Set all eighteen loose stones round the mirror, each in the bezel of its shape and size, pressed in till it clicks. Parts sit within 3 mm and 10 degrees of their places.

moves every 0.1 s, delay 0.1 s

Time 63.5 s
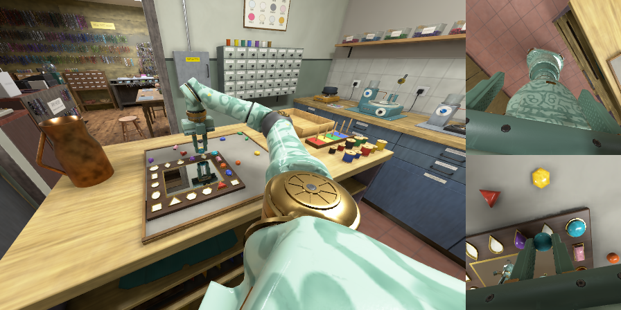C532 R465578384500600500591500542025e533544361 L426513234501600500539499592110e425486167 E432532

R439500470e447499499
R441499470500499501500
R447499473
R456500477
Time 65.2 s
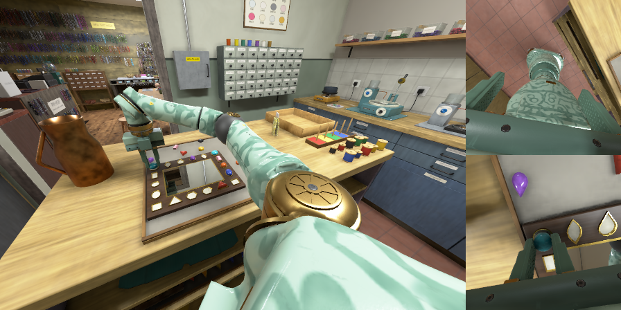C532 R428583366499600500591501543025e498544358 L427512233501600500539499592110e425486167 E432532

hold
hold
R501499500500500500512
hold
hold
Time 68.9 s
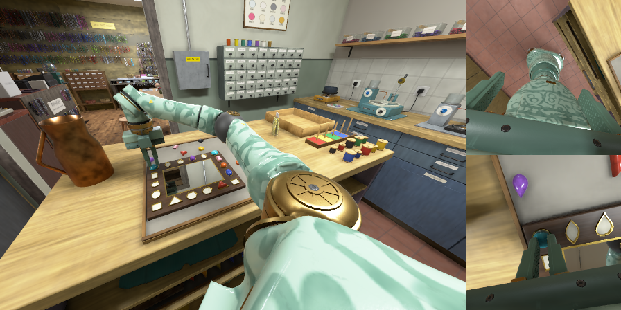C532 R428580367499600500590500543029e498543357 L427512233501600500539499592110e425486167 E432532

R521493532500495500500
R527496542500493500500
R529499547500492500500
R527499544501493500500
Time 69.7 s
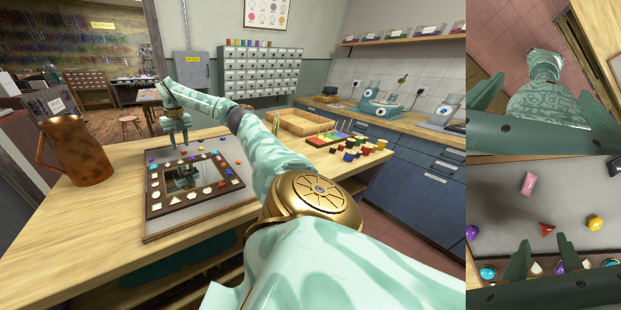C532 R446579395499600499582501557039e507539360 L427512233501600500539499592110e425486167 E432532

R503510503
R501506501
hold
hold
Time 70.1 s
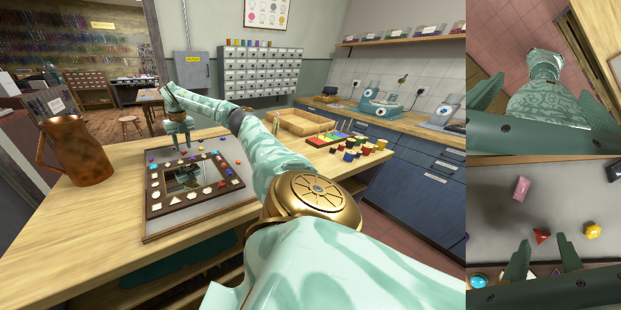C532 R447582397499600500582501558039e508541360 L427512233501600500539499592110e425486167 E432532

hold
R500506499
R500513500
R500513500
R501509500
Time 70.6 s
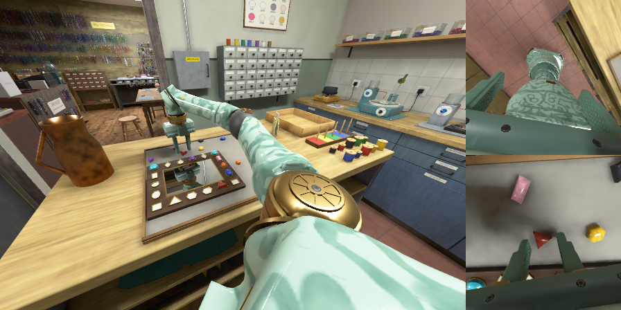C532 R447586397499600500581500558039e508542360 L427512233501600500539499592110e425486167 E432532

R501504500
hold
R500500499
hold
R500500500500500500461
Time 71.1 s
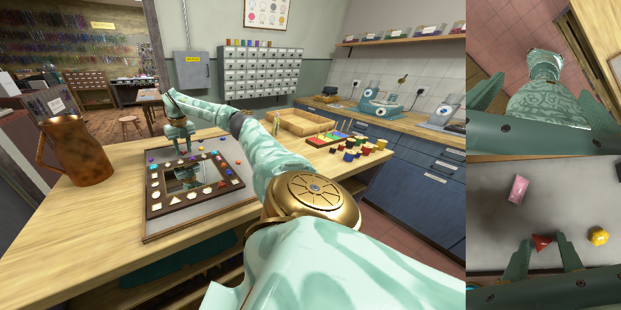C532 R447587397499600500582501558039e508543360 L427512233501600500539499592110e425486167 E432532

R501499500
hold
hold
hold
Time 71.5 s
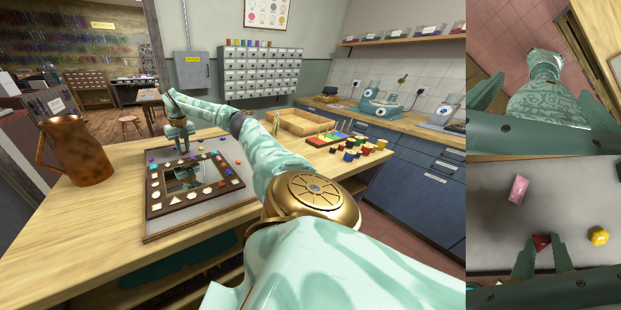C532 R447587397499600500582501558024e508543360 L427512233501600500539499592110e425486167 E432532

R500497499
R500493498
R501481493500496500500
R503472486500491500500
R506477471500484500500
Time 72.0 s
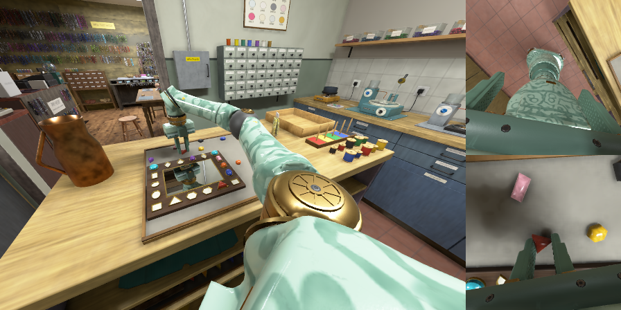C532 R447584396499600500580501560024e509542360 L427512233501600500539499592110e425486167 E432532

R508488457500476500500
R511496444500468500500
R512499436499463500500
R512500432499461500500
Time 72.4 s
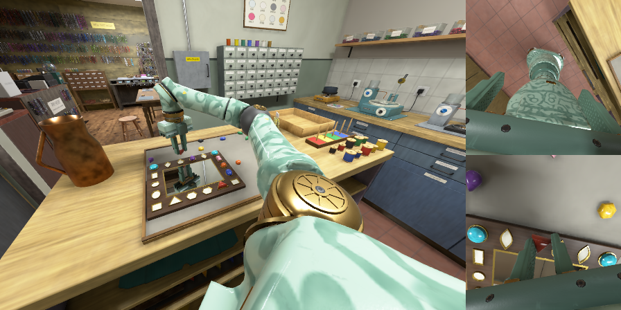C532 R450578379499600501557499582024e518540361 L427512233501600500539499592110e425486167 E432532

R512500431499461499500
R512500431499461499500
R513499432498461499500
R512499439498465499500
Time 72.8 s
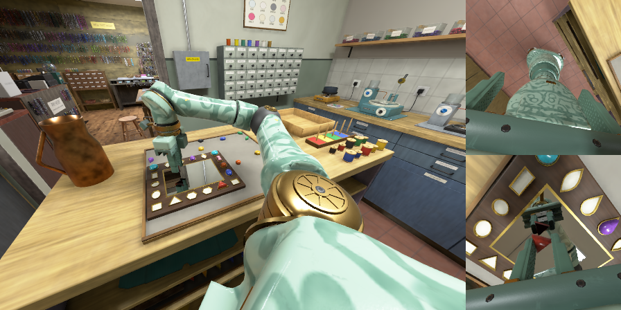C532 R454578351499600502504498600024e524541361 L427512234501600500539499592110e425486167 E432532

R509500449499470500500
R506500464499479500500
R504501478499488500500
R502505489499494499500
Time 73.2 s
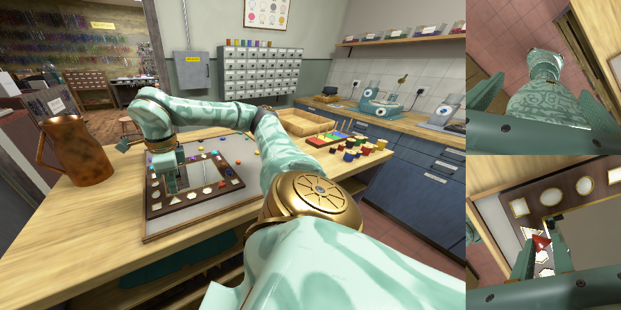C532 R458578330499600501463498593024e521540362 L427512234501600500539499592110e425486167 E432532

R501508495
R500506498500499500500
hold
hold
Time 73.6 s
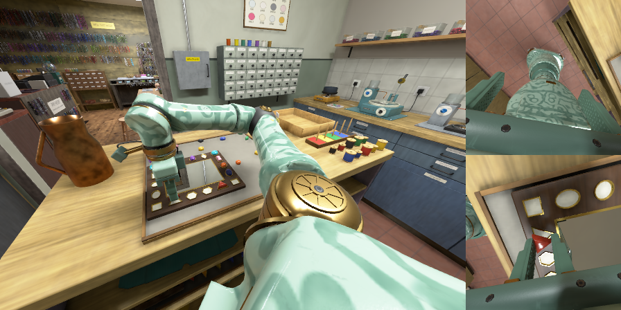C532 R459580327499600500457499590024e521541361 L427512233501600500539499592110e425486167 E432532

hold
R500504500
R500509500
R500509500
R500506500
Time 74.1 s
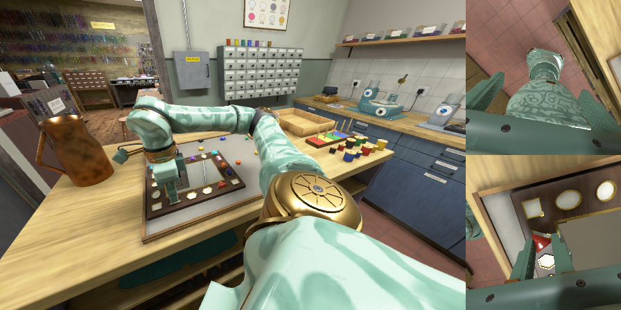C532 R459582327499600501457499590024e521541362 L427512233501600500539499592110e425486167 E432532

hold
R501500500
hold
hold
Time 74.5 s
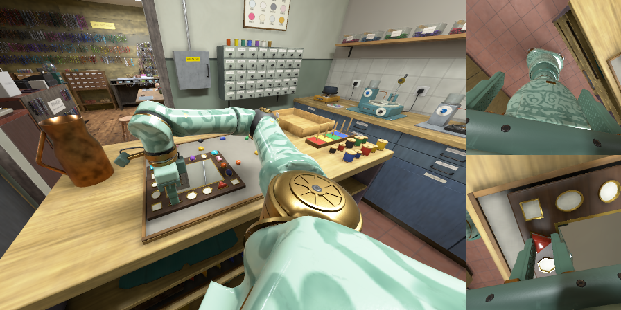C532 R459584328499600501457499590024e521542362 L427512233501600500539499592110e425486167 E432532

R500500500500500500511
hold
hold
hold
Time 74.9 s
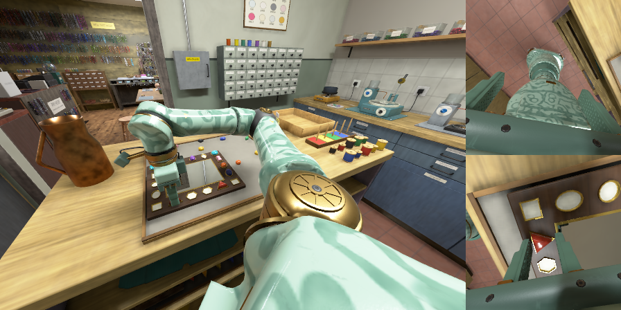C532 R459584328499600500457499590035e521542362 L427512233501600500539499592110e425486167 E432532

hold
R501498499
R501496499
R500493500
R500491500
R500493500
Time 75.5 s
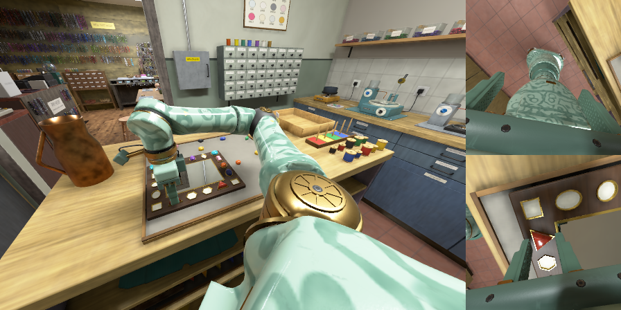C532 R459582328499600500457499590035e521542362 L427512233501600500539499592110e425486167 E432532

hold
hold
hold
R501499499500500500465
hold
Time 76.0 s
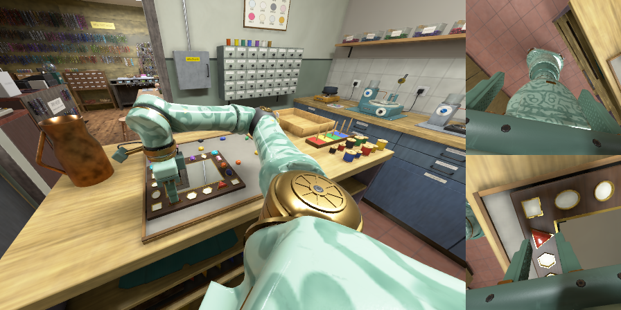C532 R459581328499600500457499590035e521541361 L427512233501600500539499592110e425486167 E432532

R500499500
hold
R501501499
R502502497
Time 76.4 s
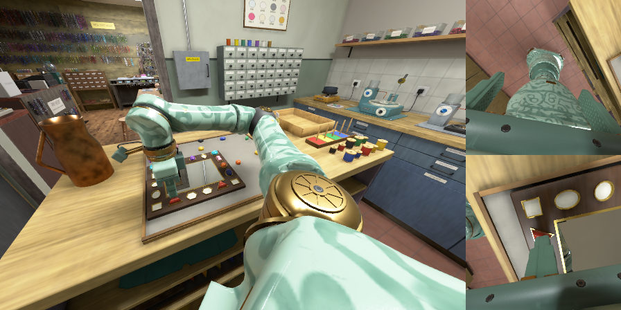C532 R459581328499600500457499590000e521541361 L427512233501600500539499592110e425486167 E432532

R502505496
R501512498
R501514499
R501514499
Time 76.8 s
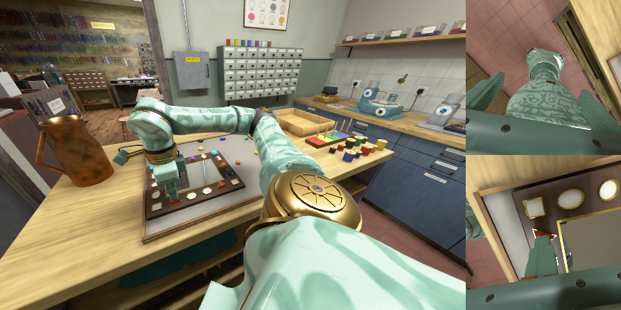C532 R459582327498600501457499590000e520542362 L427512234501600500539499592110e425486168 E432532

R501511499
R501505499
R501502499
R501501499
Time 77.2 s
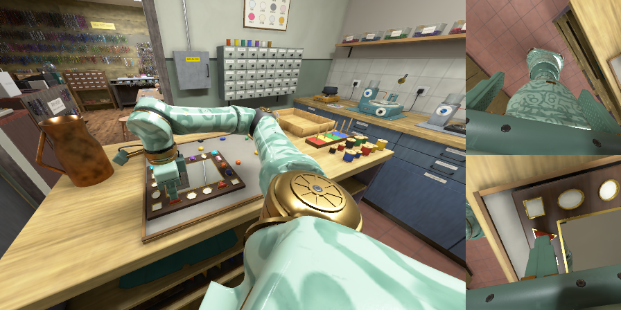C532 R459582327499600501457499590000e521541362 L427513233501600500539499592110e425486167 E432532

hold
hold
R506495502500500500534
R513488506
R525487512500499500500
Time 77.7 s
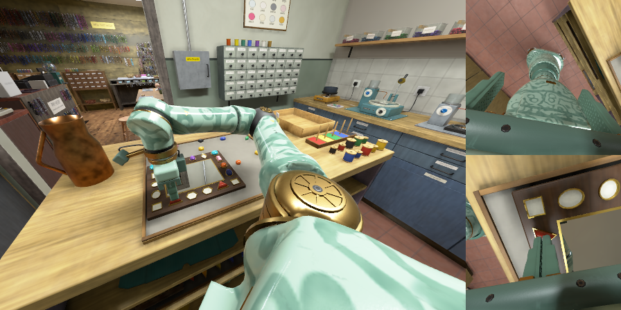C532 R460581327499600501457499590017e522541361 L427512233501600500539499592110e426486167 E432532

R536492518500498500500
R547496524500498500500
R554498528500498500500
R557499529500498499500
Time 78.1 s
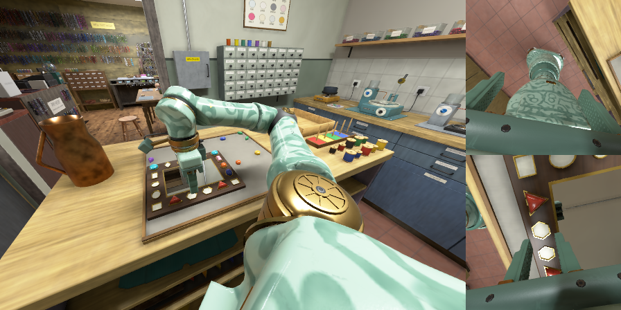C532 R474578334498600501455499590034e539542360 L427512233501600500539499592110e425486167 E432532

R557500529500498499500
R557500529500497499500
R557500530
R558499530500498499500e548499460
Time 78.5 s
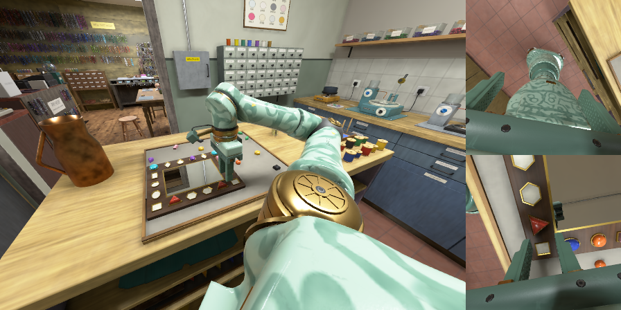C532 R497578346498600500452499588034e566546348 L427512233501600500539499592110e425486167 E432532

R558499530500498499500e542496459
R557500530501497499500e534494461
R556500530e528490463
R551500527501498499500e521490469
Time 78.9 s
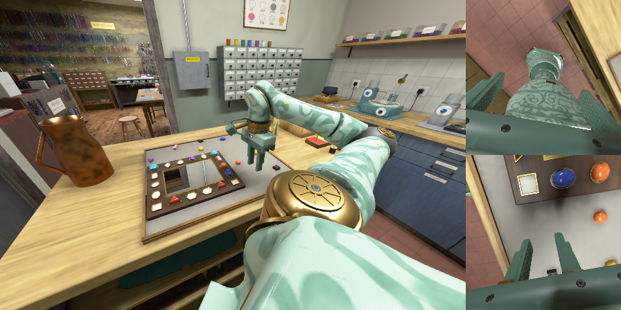C532 R521578358499600500450499586034e584545331 L427513234501600500539499592110e425487167 E432532

R544500522e514492477
R530505516500499499500
R518510510
R508512505
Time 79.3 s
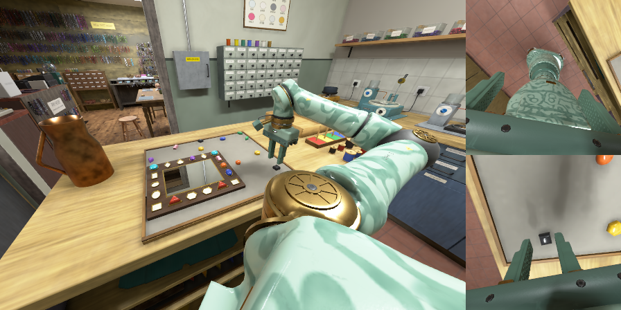C532 R539579368499600500448499585034e591542321 L427512234501600500539499592110e425486167 E432532

R504510502501500500500
R501506501
hold
hold
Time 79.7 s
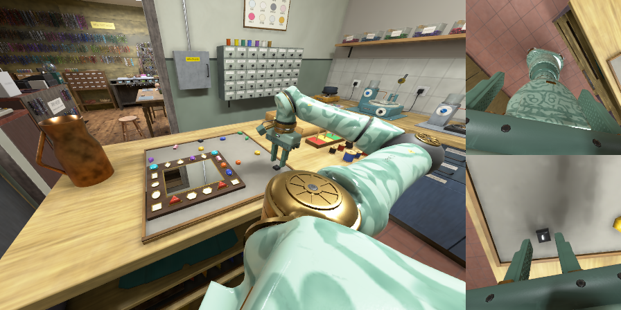C532 R541583369499600501448499585034e592544320 L427512233501600500539499592110e425486167 E432532

hold
R500506500
R500512500
R500513500
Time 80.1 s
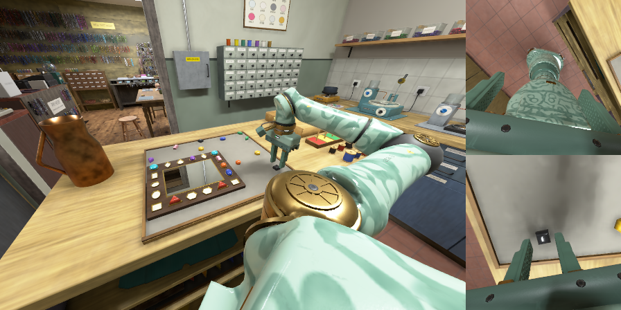C532 R541585369499600501448499585034e592544320 L427512234501600500539499592110e425486167 E432532

R500509499
R500504499
hold
R501500500
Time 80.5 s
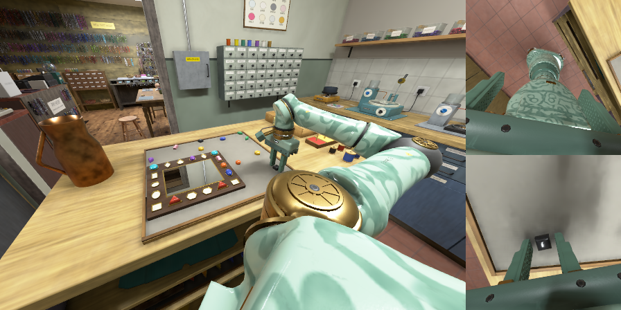C532 R541588369499600501448499585034e592546319 L427512234501600500539499592110e425486167 E432532

hold
hold
hold
R500499500500500500466
hold
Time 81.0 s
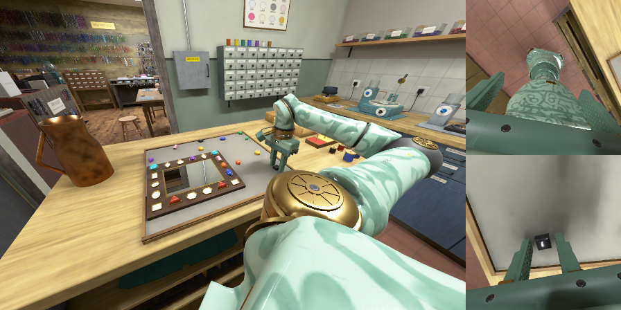C532 R541588369499600501448499585034e592546319 L427512234501600500539499592110e425486167 E432532

hold
R500500499
R500499499
R499496499
R497488498e498497503
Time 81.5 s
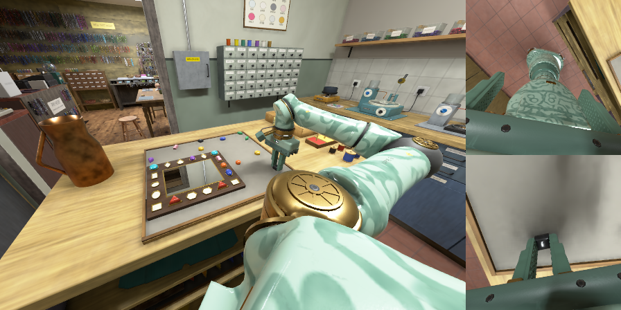C532 R541588369499600501448499585019e592546319 L427512234501600500539499592110e425486167 E432532

R493476496e497493506
R485473492500501500500
R475481485500502500500
R465492479499503500500
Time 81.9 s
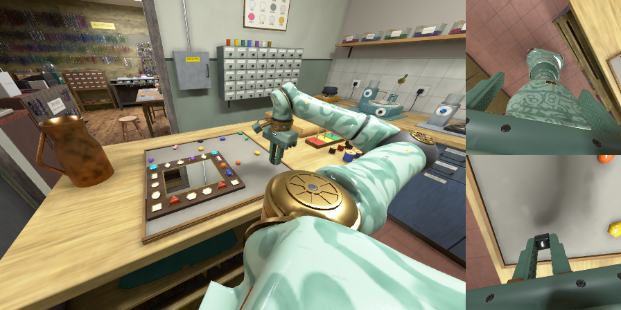C532 R536579367499600501449499586019e591544321 L426513234501600500539499592110e425487167 E432532

R457497475499504500500e484508525
R453499473500504500500e478512531
R452500472500504501500
R455500474499504501500
